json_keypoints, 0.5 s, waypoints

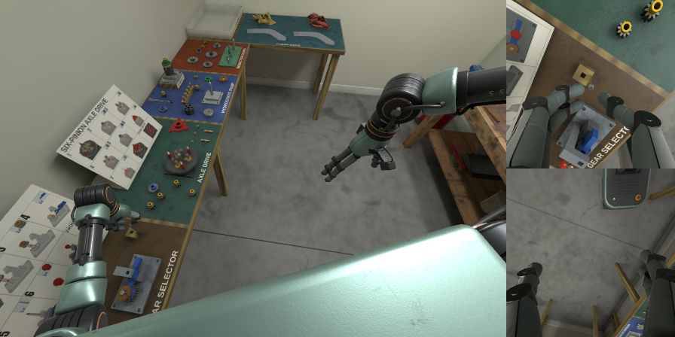R 368 -365 397, 0 0 -100, 0 100 0, 126, tips 0 -75 146, 12 74 147, -12 74 147. L 487 364 133, 6 12 -99, 10 -99 -12, 17, tips 0 18 145, 12 -17 146, -12 -17 147. Base. Camera 122 -19 884, 54 -14 -83, -25 -97 0
{"right": {"points": [367.9, -365.0, 516.9, 367.7, -437.9, 396.8, 367.6, -291.8, 397.0], "thumb": [0.0, -74.9, 145.6], "index": [11.5, 73.6, 146.7], "middle": [-11.5, 73.6, 146.7]}, "left": {"points": [479.9, 349.7, 251.6, 488.9, 346.0, 130.6, 485.2, 383.0, 135.0], "thumb": [0.0, 18.0, 145.5], "index": [11.5, -16.5, 146.5], "middle": [-11.5, -16.5, 146.6]}, "base": [0.0, 0.0, 0.000]}

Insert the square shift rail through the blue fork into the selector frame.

{"right": {"points": [367.4, -364.9, 517.1, 367.3, -437.8, 397.0, 367.2, -291.7, 397.2]}, "left": {"points": [480.6, 350.2, 216.7, 489.2, 351.0, 96.1, 486.4, 378.8, 99.4], "thumb": [0.0, 13.0, 145.5], "index": [11.5, -11.5, 146.5], "middle": [-11.5, -11.5, 146.6]}}
